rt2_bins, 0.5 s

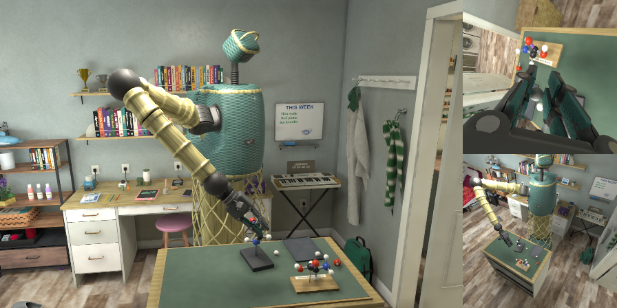R 685 -238 228, 38 59 -71, -29 -65 -70, 20. Camera 1572 -811 769, -86 44 -25, 46 89 -1

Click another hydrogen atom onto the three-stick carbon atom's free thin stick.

0 110 88 91 196 154 137 255
